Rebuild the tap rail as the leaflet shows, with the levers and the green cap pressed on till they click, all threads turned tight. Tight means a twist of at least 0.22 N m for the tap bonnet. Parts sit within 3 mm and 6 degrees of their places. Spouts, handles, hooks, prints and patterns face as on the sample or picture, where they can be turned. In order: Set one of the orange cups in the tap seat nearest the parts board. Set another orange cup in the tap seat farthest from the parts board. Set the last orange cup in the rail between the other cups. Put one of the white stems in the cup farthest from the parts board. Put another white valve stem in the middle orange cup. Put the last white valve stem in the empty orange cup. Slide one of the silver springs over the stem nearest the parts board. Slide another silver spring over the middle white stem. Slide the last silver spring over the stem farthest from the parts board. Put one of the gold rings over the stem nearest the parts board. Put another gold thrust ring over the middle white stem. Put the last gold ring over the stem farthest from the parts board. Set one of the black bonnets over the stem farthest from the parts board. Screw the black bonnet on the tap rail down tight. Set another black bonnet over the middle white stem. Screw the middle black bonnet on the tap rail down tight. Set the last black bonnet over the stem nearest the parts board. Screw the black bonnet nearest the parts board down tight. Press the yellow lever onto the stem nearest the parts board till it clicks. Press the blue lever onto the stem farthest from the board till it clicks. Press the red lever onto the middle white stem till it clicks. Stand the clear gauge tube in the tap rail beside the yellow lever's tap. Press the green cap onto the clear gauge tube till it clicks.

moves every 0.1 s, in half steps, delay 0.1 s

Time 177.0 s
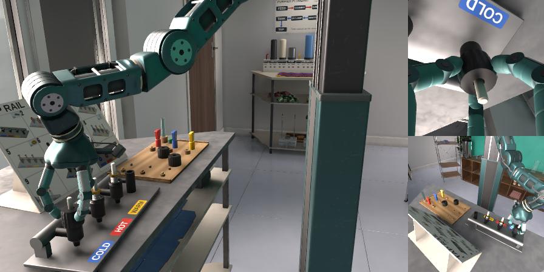C517 R430586409491598484456481412036t500475652i523513652m477514652e479510441

R498498496498612501500
R496498497498610501500
R496498497497610499500
R495498498498612501500
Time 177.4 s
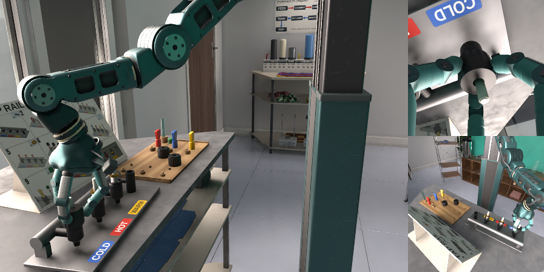C517 R430586408482598496406481473036t500475652i523513652m477513652e477509442

R495498498498612501500
R493498499496612502500
R493498499496612502500
R494498501498612501500
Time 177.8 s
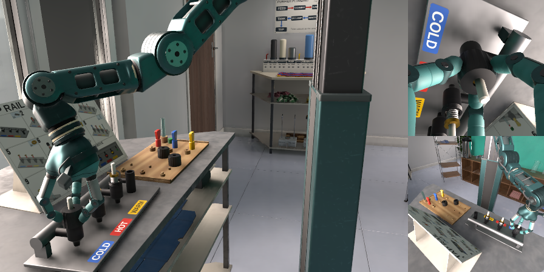C517 R430586408484598511417481552036t500475652i523513651m477513652e479513446

R494498501499612503500
R492498502499612503500
R493498504497612504500
R494498506497612504500
